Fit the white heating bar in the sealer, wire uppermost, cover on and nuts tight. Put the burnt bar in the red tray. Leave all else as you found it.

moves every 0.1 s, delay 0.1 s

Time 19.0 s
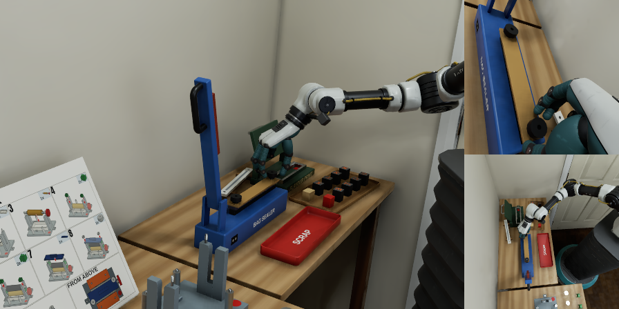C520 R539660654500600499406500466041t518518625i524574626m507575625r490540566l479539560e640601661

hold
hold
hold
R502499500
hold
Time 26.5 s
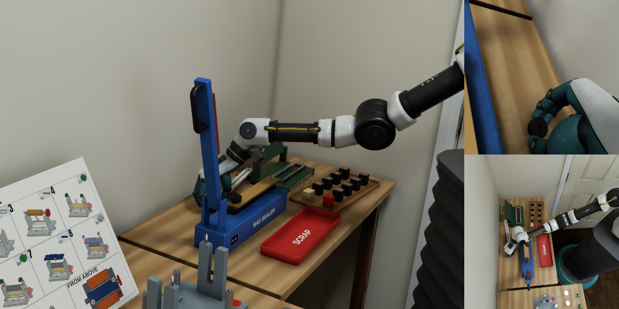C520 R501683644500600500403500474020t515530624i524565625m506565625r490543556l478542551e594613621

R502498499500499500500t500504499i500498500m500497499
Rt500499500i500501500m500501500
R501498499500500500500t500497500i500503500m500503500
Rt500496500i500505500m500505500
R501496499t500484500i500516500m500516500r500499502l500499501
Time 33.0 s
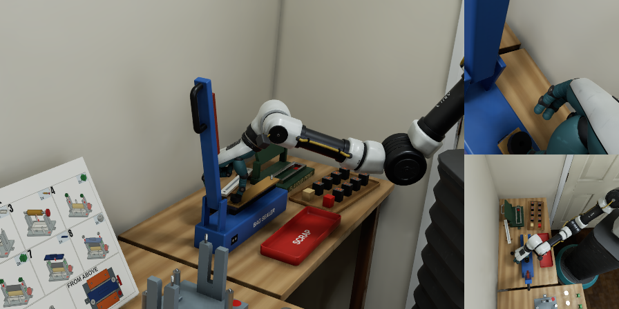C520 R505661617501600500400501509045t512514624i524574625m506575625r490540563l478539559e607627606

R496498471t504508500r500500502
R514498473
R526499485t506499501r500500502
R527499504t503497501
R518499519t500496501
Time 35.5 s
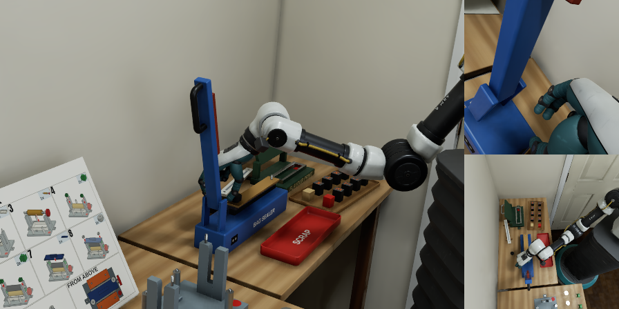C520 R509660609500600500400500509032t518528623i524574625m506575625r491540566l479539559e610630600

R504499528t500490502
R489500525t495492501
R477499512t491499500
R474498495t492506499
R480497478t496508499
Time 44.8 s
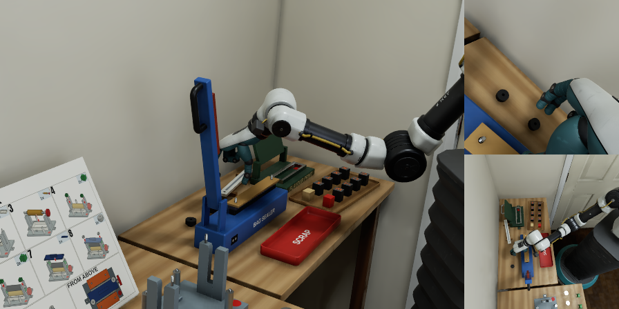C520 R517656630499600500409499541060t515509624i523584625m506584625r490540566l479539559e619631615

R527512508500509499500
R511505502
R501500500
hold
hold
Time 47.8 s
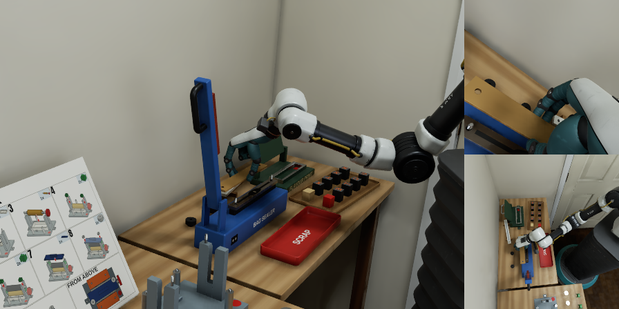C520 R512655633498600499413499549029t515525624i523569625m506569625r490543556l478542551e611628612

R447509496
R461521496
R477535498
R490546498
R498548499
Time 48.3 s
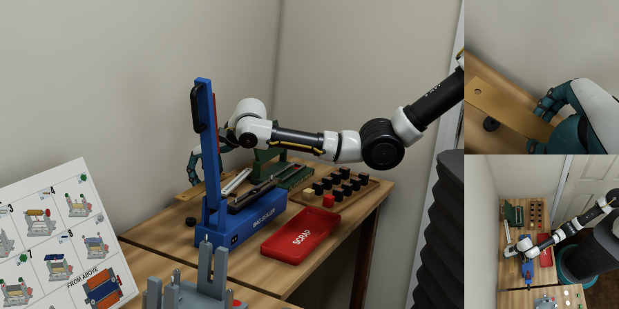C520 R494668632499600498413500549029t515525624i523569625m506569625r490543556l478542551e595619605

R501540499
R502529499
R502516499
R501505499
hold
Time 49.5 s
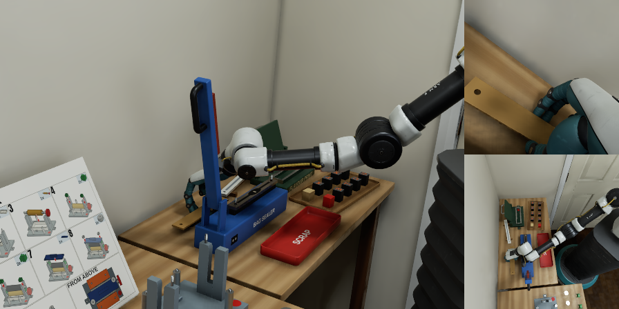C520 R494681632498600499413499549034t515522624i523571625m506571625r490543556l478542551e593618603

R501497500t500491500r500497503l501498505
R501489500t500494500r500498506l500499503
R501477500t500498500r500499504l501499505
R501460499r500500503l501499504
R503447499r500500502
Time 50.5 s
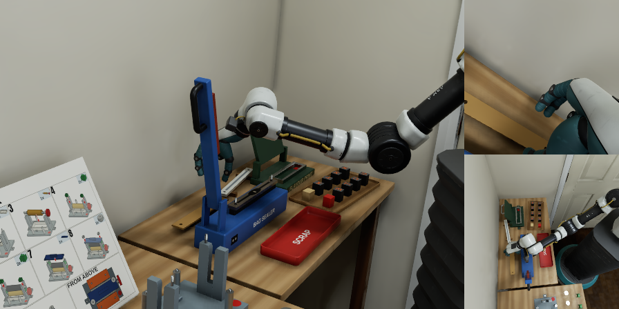C520 R509656634498600499413499550051t515514624i523579625m506580625r490540566l479539560e606626611

R563500509
R553510507
R538520505
R521518502
hold
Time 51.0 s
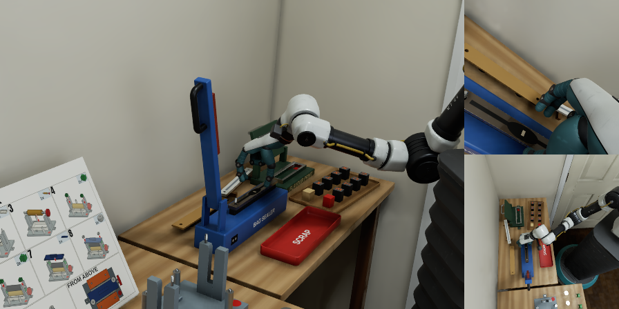C520 R528661636500600500413500550051t515514624i523579625m506580625r490540566l479539560e628632620

hold
hold
hold
R500507499t500512500i500488500m500488500
R499514500
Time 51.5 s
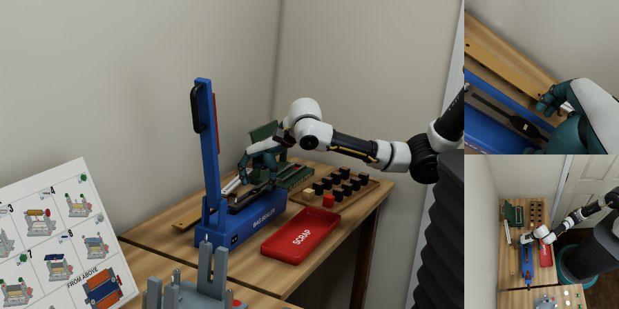C520 R528662636500600500413500550046t515516624i524577626m506577625r490540566l479539560e628632620

R499515499t500512500i500488500m500488500
R500508499t500510500m500495500
Rt500503500i500495500m500495500
Rt500499500i500498500m500498500
R500497499t501507498i500496499m500496499r500500499l500500499
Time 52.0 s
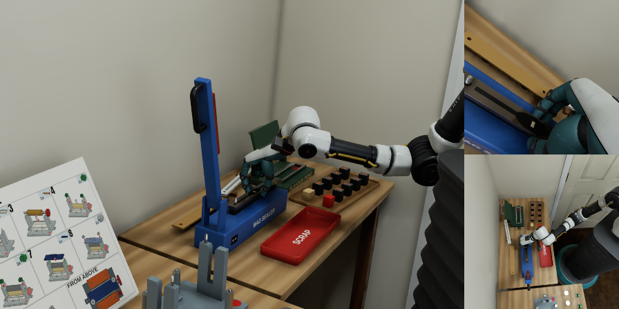C520 R528667636500600500413500550022t515527625i524564626m506565626r490540566l479539560e628633619

R500496499t502517495i499493498m500494497r500500497l500500497
R500492499t502523492i499490496m499491495l501500497
R501489499t502521493m499491496r500500497
R501490499t502521493i498488496m499489496r500500497l501501498
Rl501500498
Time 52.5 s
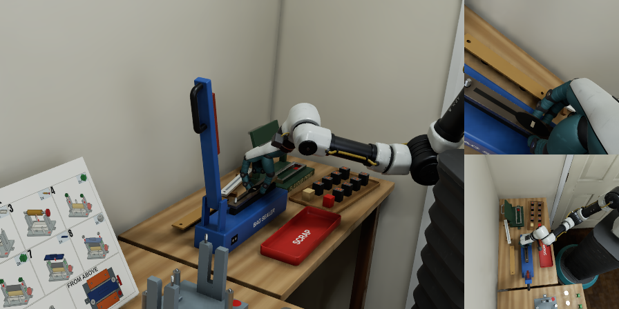C520 R528664636500600500413500550019t515530624i524564625m506564625r490540562l479540556e628632619

R500497499r500500497l500500498
Rt502522493r500500497l500500498
hold
R501498499499500500500i499489497r500501498l500501498
R501498500497499500500
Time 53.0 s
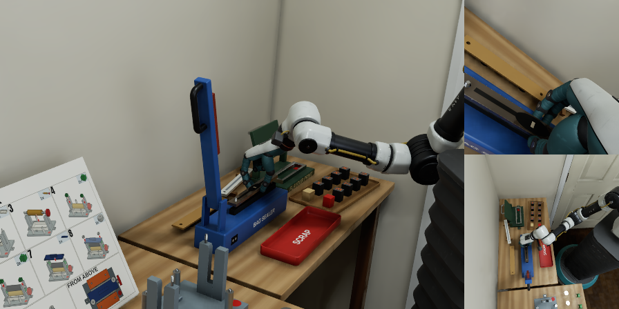C520 R528664636500600499413500550018t515530624i523563625m506563625r490540558l479540553e628632620

R501496500496499500500
R501494499m500490496r499501499l500501498
R500491499
R500489499
R500486499r500502499
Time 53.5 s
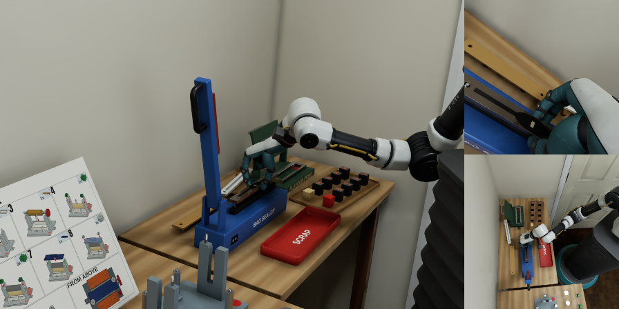C520 R528661636500600496413502549018t515530624i524563625m506563625r490541557l478542551e628631622

R501484499
R510484494500499500500
R527486485500498500500
R545491476500497500500
R556495471500497500500
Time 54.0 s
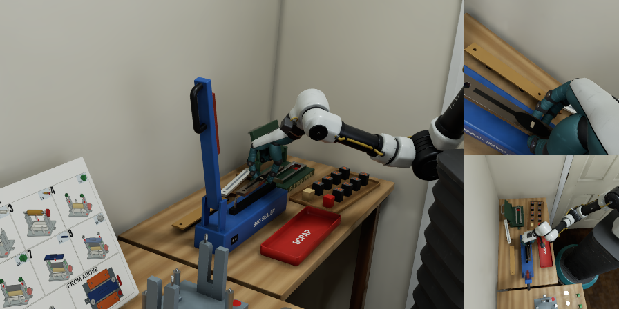C520 R539655630500600496412502547018t515530624i524563625m506564625r490543556l478542551e635632624

R559500469500496500500
R555506471500496500500
R543520476500497499500
R527537484
R514550491499499499500
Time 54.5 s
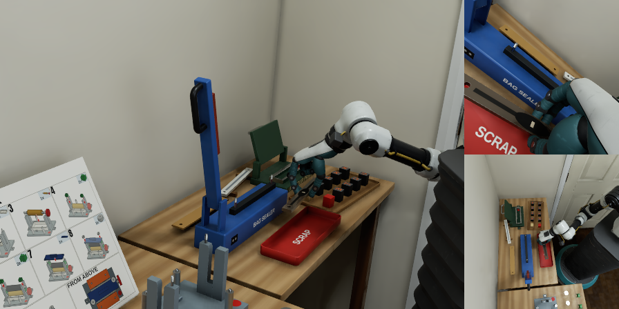C520 R559662619500600496410502543018t515530624i524563625m506564625r490543556l478542551e658636614

R505555496
R501547498
R500534499
R500518499
hold
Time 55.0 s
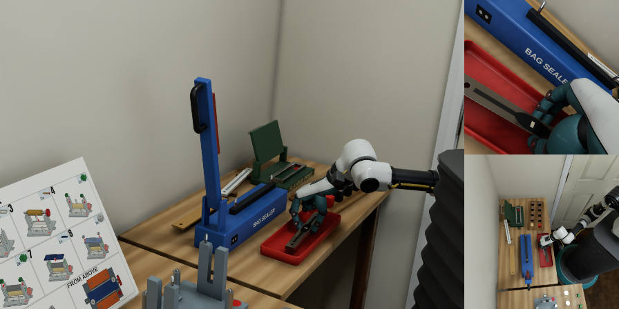C520 R560682618500600495410502543018t515530624i524563625m506564625r490543556l478542551e663636609

hold
hold
hold
R499499499
R498499499
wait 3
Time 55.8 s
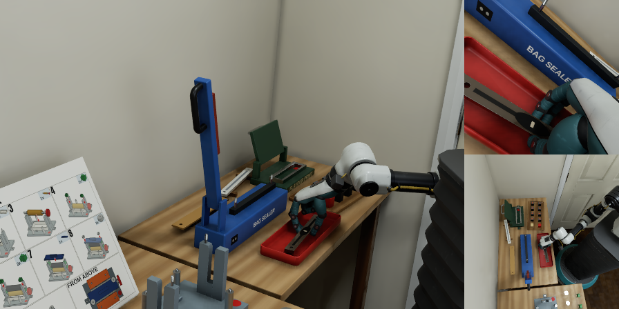C520 R560683618500600495410502543018t515530624i524563625m506563625r490543556l478542551e662637608

Rt501511497i499494498m500495498
R500500499501499500500t500499500i500499500m500499500
Rt500498500i500502500m500502500
R500499499500500500500t500497500i500505500m500505500
Rt500494500i500509500m500509500r500499502l500499501
R499498499i500509500m500509501r500497503l501498505
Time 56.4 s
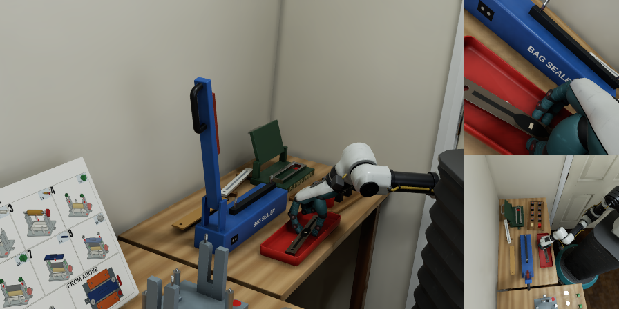C520 R560683618500600496409502542028t515525624i524568625m506568625r490543556l478541551e662637608

R499490499t500497500i500505500r500498506l500499504
R499478499i500501500r500499504l501498504
R499461499m500499500l500499504
R499448500i500499500r500500502l501499504
R497442503r500500502l500501503
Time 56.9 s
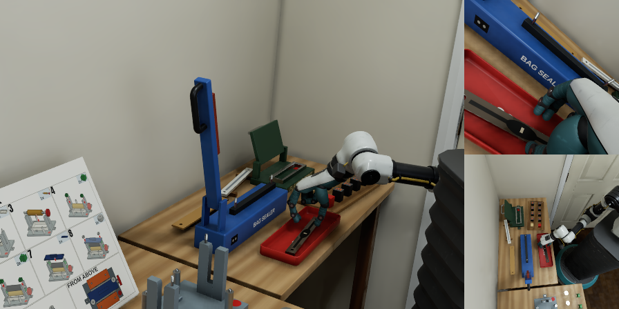C520 R560670618500600496409502542036t515522624i524572625m506573626r490540562l478539558e661636612

R492447509501499500500r500500502l501500502
R481466524r500500502l500500501
R470484539501499499500r500500502
R463496549501499499500r500500502
R461498551
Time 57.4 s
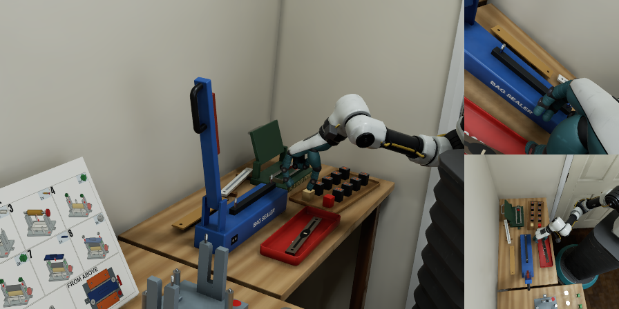C520 R549656635501600497409502541035t515522624i524572625m506572625r490540566l478539560e650626636

R460498551501499501500
R461498551501499501500
R461498550501498501500
R462499551
R462499551501499500500
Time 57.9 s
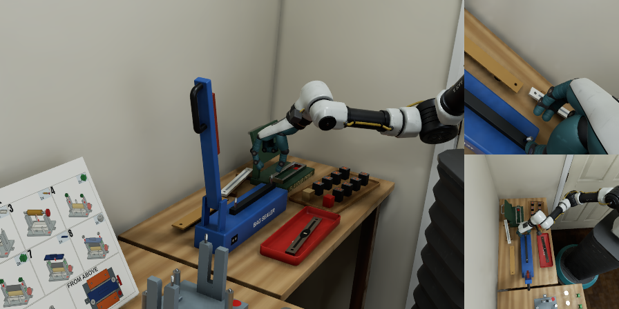C520 R532656658501600497408502539035t515522624i524572625m506572625r490540566l478539560e635615649

R462500550502499500500
R461499549
R464503546502498501500
R473519533
R485538518
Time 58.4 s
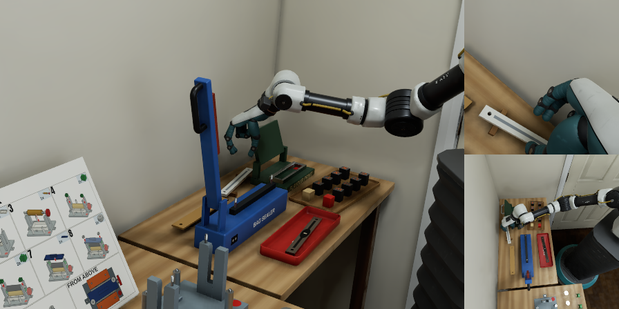C520 R516657683501600499407501537035t515522624i524572625m506572625r490540566l478539560e613611644

R494553505
R499553499
R501537496
R502517495501499500500
hold
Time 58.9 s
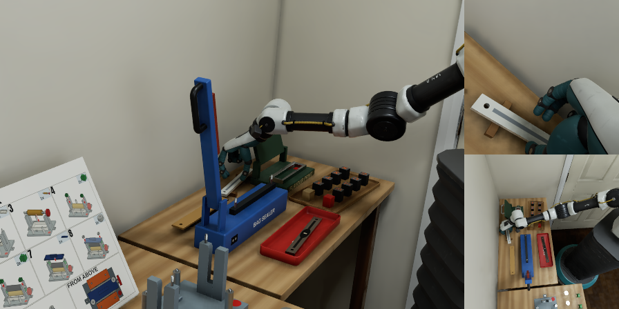C520 R514677685500600499407501537035t515522624i524572625m506572625r490540566l478539560e604612636

hold
R502499498
hold
hold
R502503499t500498500i500502500m500502500
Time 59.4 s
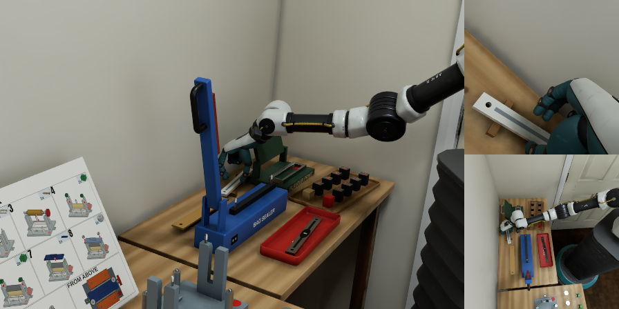C520 R514678684501600500407501537035t515522624i524572625m506572625r490540566l478539560e604612636

R502507499501500501500
R502510498m500501500
R502509498
R502505499
hold
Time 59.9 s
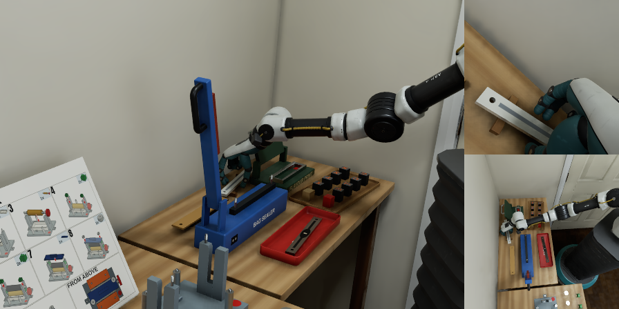C520 R514682685500600500407500537039t515520624i524574625m506574625r490540566l478539560e602612634

hold
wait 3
R503497498
hold
R503497499
hold
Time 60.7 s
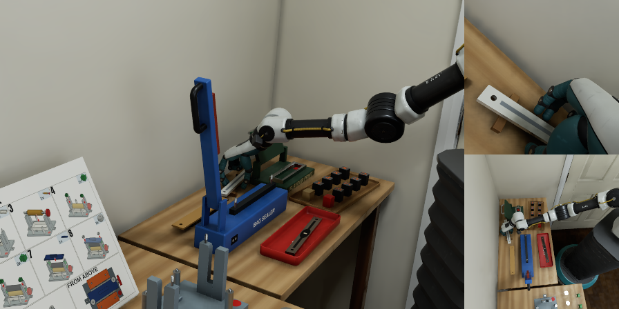C520 R515682684500600500407500537039t515520624i524574625m506574625r490540566l478539560e603612634

R502497499
hold
Rt500503500i500498500m500497500
Rt500512500i500488500m500488500
R502497499500499500500t500504500i500496500m500497500
Rt501508498i499496499m500496498r500500499l501500499
R501497499500500500500t502516496i499493498m500492497r500500497l501500497
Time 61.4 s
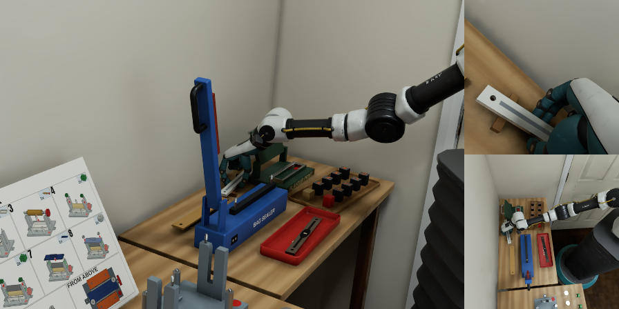C520 R515682685500600500407500536025t515527624i524567625m506567625r490540566l478539560e603612635

Rt502524493i499488497m499488496
Rt502520494r500500497l501500497
R502497498t502520493m499490496r500500497l501500497
R502496498i498490497r500500497
R502493499r500500497l500500498
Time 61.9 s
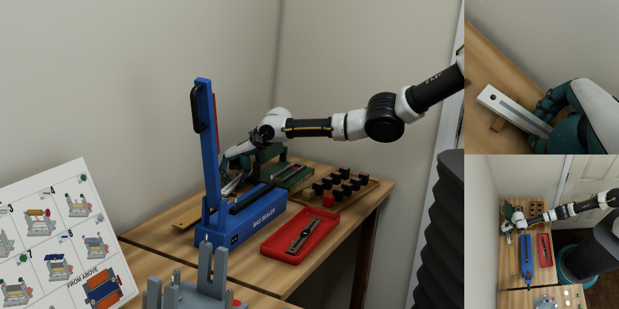C520 R515682684500600500407500536019t515531624i524565625m506565625r490540561l479539555e603612634

R501488499r500500497l500500498
R500483494
R497479486
R493478474r500501498l500501499
R489479463
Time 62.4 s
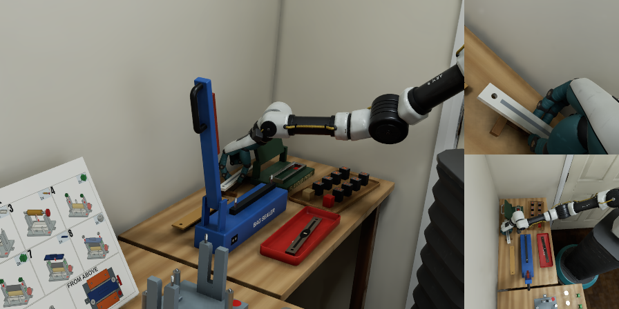C520 R514676682500600500407500536019t515532624i523565625m506565625r491540558l479539553e607614635

R489478456500501500500
R492475456500503500500t501520493r499501499l500501499
R501467458500506500500
R509459461500509500500
R518460461500509500500r500502499l500501499
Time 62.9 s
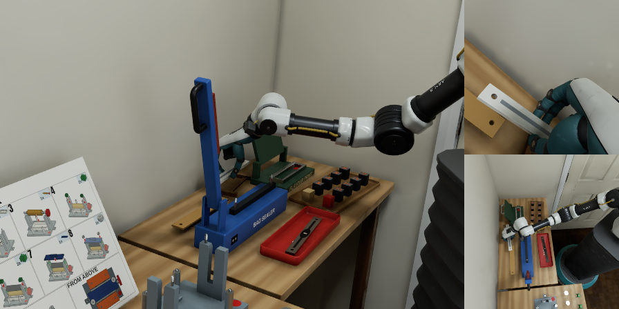C520 R510664662500600501409500541018t515532624i523565625m506565625r490541556l478541551e611620629

R521465457500508500500
R525478451499505499500
R526489447
R526499448
R522503455
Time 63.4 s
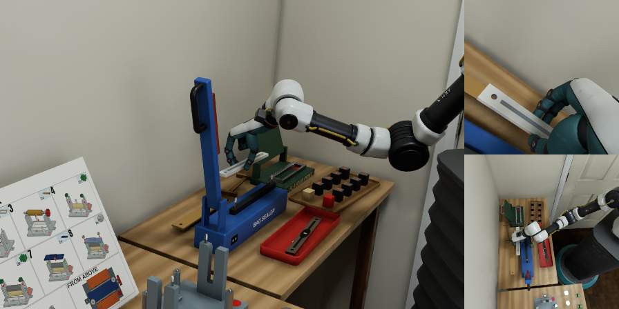C520 R519653639500600500413500550018t515532624i523565625m506565625r490543556l478542550e618629619

R516508468
R508512483
R503511494
R501505499500500500500
hold
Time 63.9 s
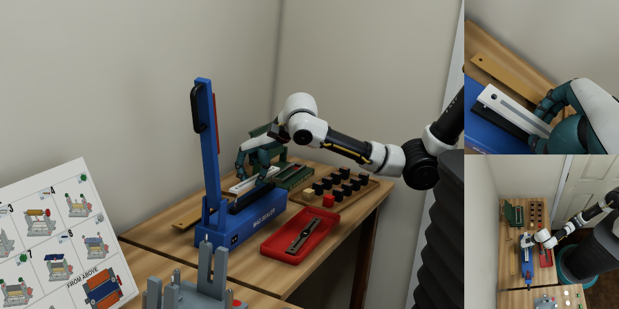C520 R524657629500600500413500550018t515532624i523565625m506565625r490543556l478542550e622633612

hold
hold
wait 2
R499499499
hold
hold
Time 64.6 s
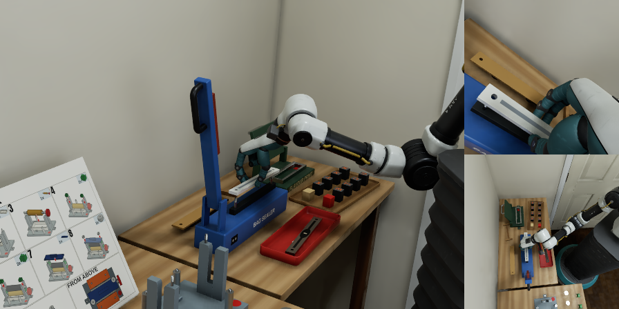C520 R524657629500600500413500550018t515532624i523565625m506565625r490543556l478542550e622633612

hold
Rl501499502
hold
Rl501499502
Rl501499502
Rl501498501
Rl501498501
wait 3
R501500499501500500500
R501502499502499500500
R502503498
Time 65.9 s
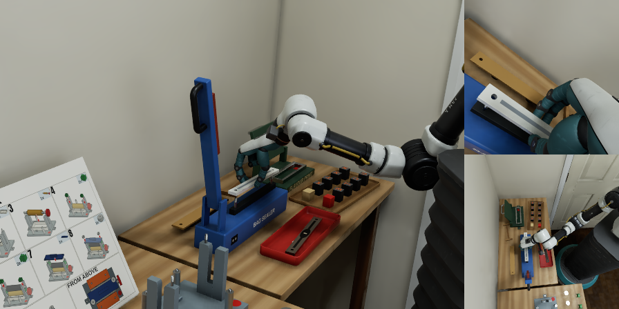C520 R524658629500600501413500549018t515532624i523565625m506565625r490543556l479538553e622633611

R502502498502499499500
R501501499
R501501499501499500500
R500502499
R501504499
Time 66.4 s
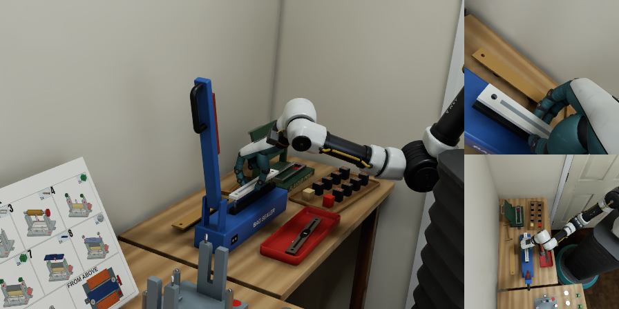C520 R524660628501600503412499548018t515532624i523565625m506565625r490543556l479538553e623633610

R501503499
hold
hold
hold
R501503499
R501508499
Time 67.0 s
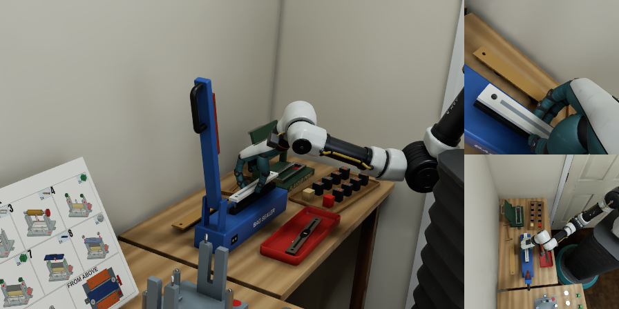C520 R524661628501600503412499548018t515532624i523565625m506565625r490543556l479538553e623634610

R501512499
R501511499
R501507499
hold
hold
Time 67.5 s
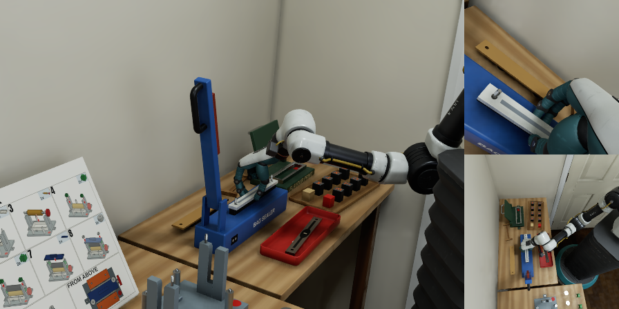C520 R524666628501600503412499548019t515531624i523566625m506565625r490543556l479538553e624634609

hold
Rt501510497i499495499m500495498
Rt500499500i500499500m500499500
Rt500498500i500502500m500502500
Rt500496500i500504500m500504500
Rt500488500i500511500m500511500r500499502l500500501
R500497499t500480500i500518500m500517500r500497503l500500503
R500490499t500484500i500513500r500499505
R499481500r500499503
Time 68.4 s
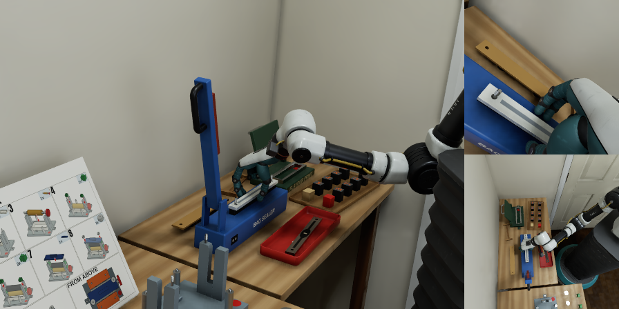C520 R524666628501600503412499548050t515515624i523581625m506580625r490541558l479538555e624634609

R492472500r500500502l501500502
R481471501i501501500r500500502
R463478502499500500500r500500502l500500502
R449490503r500500502
R441497503499501500500r500500502
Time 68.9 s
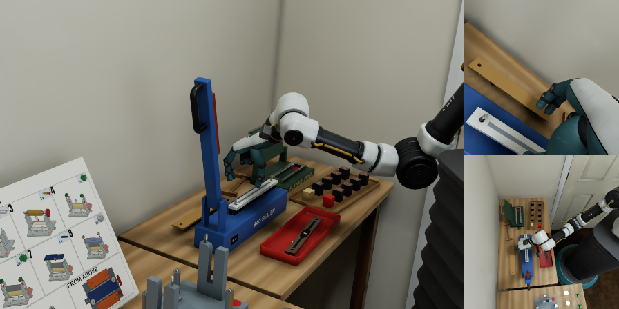C520 R515656630501600502412500548060t515510624i524584625m506584625r490541562l479538558e610628609

R443502502r500500502l500501501
R458517502499500501500r500500502
R477535501
R493549500r500499501
R500549499r500499501
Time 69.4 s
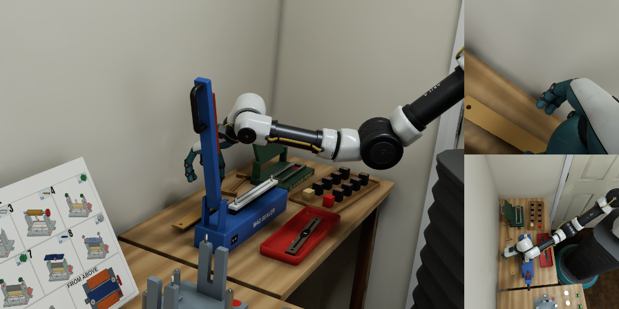C520 R494664632501600500413501549060t515510624i524585625m506585625r490541565l478539559e594618604

R502535498
hold
hold
hold
hold
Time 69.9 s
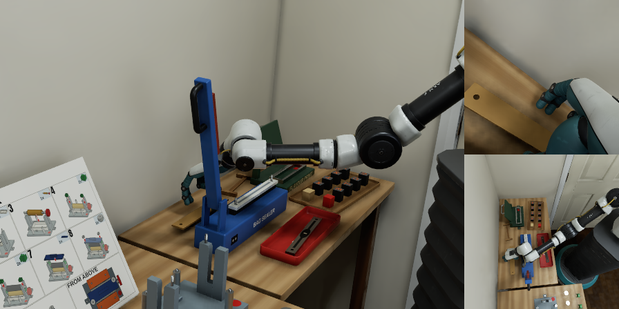C520 R494676632500600500413500549060t515510624i524585625m506585625r490540566l478539559e593618603

R502498500
R502500500t500507500i500494500m500494500
R502507500500501500500t500513500i500488500m500488500
R502513500t500512500i500488500m500488500
R501512500t500510500i500488500m500489500
R501506500t500501500i499499500m500499500
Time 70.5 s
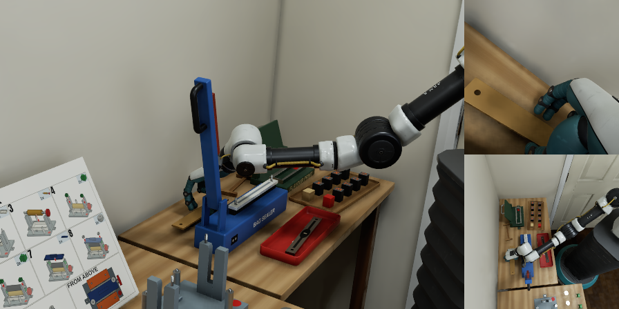C520 R494680632500600500413500549034t515522624i524571625m506571625r490540566l478539559e592618603

Rt501508499i499496499m500497499r500501498l500500499
R502500499t502517496i499493498m500494498r500500497l501500497
R502498499t502521494i499489497m500489497
R501496499i499489498r500500497l501501497
R501491499t501519495i499488498m500489497r500500497
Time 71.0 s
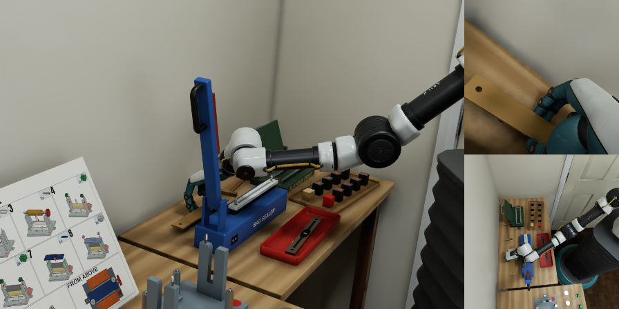C520 R494681632500600500413500549029t516526624i524570625m506570625r490540563l479539556e592618602

R501482499r500500497l500500498
R501465500i499488497r500500497l500500498
R502449500t502520494l500500498
R508442500t502521494r500501497l500501498
R518448500500500500500
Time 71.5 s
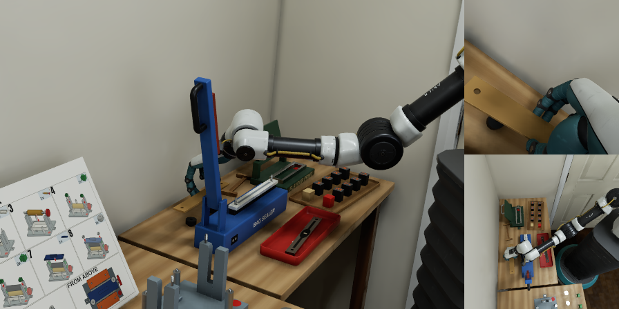C520 R495664632500600500413500550028t515525624i524569625m507569625r491540558l479540553e595620605

R534464501
R548478503i498490497r499501499l500501499
R561492504
R564497504500501500500
R553506503r500501499l500501499
